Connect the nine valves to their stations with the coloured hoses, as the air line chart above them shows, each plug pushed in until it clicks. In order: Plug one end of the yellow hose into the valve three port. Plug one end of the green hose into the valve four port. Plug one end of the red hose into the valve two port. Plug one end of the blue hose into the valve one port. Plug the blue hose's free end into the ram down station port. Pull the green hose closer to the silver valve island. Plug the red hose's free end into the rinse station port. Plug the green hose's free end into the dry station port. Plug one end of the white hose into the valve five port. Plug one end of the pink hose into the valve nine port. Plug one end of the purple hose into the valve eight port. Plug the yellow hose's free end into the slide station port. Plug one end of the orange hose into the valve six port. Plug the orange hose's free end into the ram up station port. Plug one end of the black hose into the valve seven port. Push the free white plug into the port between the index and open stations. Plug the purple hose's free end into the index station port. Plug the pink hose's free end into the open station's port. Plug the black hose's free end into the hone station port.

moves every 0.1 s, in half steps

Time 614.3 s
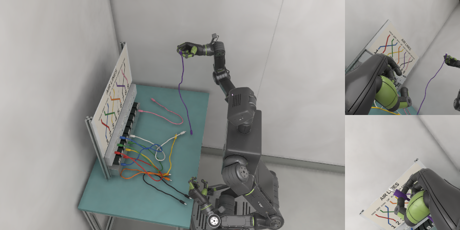C550 R503785589426509433433490574002t520534606i518558607m506545562r490544556l478542551e569857622 L526875455510490599587549496017t517475606i517431608m506456575r490460566l479461559e615894407

R512512555501520494500
R512520565502522489500t499511495
R509530573503526485500t499513493i503486491
R504548579502528477500t500516491i504484489
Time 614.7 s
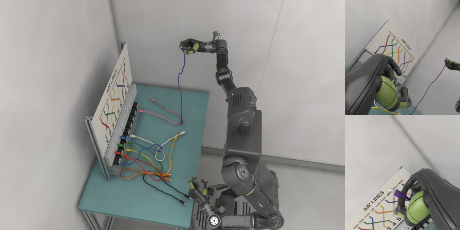C550 R505789603417514446444493583002t519534606i518558607m506545562r490544556l478542551e573859622 L526875455510490599587549496017t517475606i517431608m506456575r490460566l479461559e615894407

R496564580503528471500t501518489i504482487
R490576577504528467500t502521488i505480486
R483582572503526463500t502523486i505478484
R475588564503524461500t503524485i506477482
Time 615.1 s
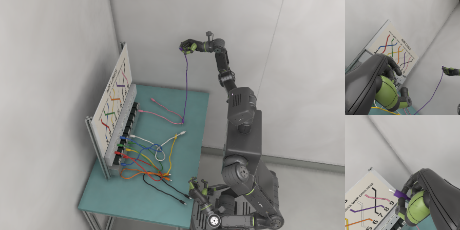C550 R504807624414537465464503593002t518535606i518557607m506545562r490544556l478542551e578862622 L526875455510490599587549496017t517475606i517431608m506456575r490460566l479461559e615894407

R467594555501520463500
R461598544498518466500
R456602537496516466500
R456604524494512469500
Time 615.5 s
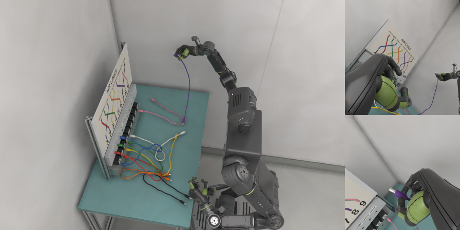C550 R497830635423559476479512597002t519535606i518558608m506545562r490544556l478542551e581864621 L526875455510490599587549496017t517475606i517431608m506456575r490460566l479461559e615894407

R455606510493510473500
R452608495492508477500
R452608480490506479500
R453606466490504481500t502522486i505478483
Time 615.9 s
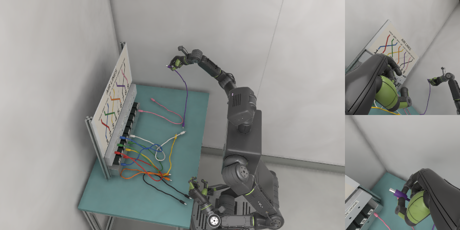C550 R489852636432569476487520597002t519535606i518558608m506545562r490544556l478542551e579868619 L526875455510490599587549496017t517475606i517431608m506456575r490460566l479461559e615894407

R455602455493502483500t501518490i504481487
R458598447493502483500t500513493i503485490m500500499r500500499l500500499
R461596442495502485500t500509495i502488493
R464594437497500486500
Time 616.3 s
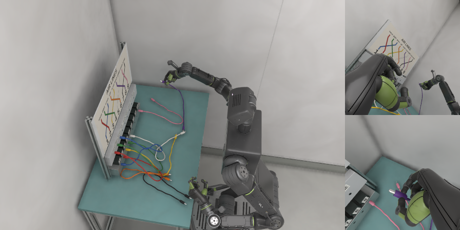C550 R480875626441576473491527596002t518535606i519558608m507545562r490544555l478542550e573876615 L526875455510490599587549496017t517475606i517431608m506456575r490460566l479461559e615894407

R465594431499498486500t501510495m500500501l500500501
R464592427501500486500
R463590430502502487500
R457592433504506487500e454536460
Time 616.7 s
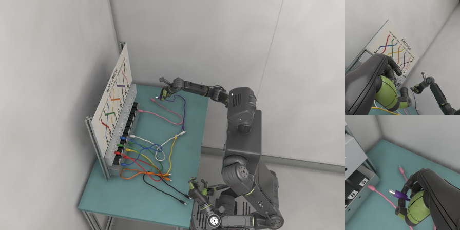C550 R471899609450583473495528596002t518534606i519557608m506545562r490544555l477542551e565885608 L526875455510490599587549496017t517475606i517431608m506456575r490460566l479461559e615894408

R453590442508512488500e447532453
R444588451514516489500t501512494i502487492r500500501l501500500e437530443
R440582462521518490500t501515492i503485490e430524438
R438566475525518491500t502517490i502483488e430514438
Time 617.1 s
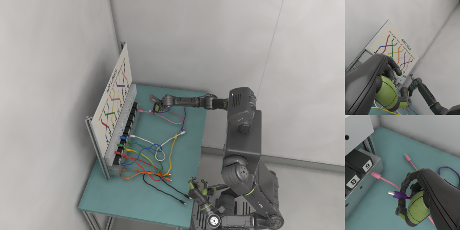C550 R462916600455588484505520598002t517534606i522557608m506545562r490543555l478542551e552891596 L525875455510490599587549496017t517475606i517431608m506456575r490460566l479461559e615894407

R442548484526518495500t504520488i500482486e434504441
R450532493526514499500t505522486i503479484e446498451
R459526497524510500500t505524484i505477482e456496459
R468518502520506500500
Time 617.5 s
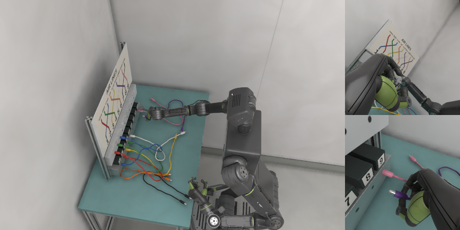C550 R449927597458590508517499599002t517535606i519557607m506545562r490543556l478542551e539891585 L525875455510490599587549496017t517475606i517431608m506456575r490460566l479461559e615894408

R476512500514504501500
R488506500509502502500t504522486i505479483
Rt504519489i505481486
Rt503515492i504484489m500500499r500500499l500500499
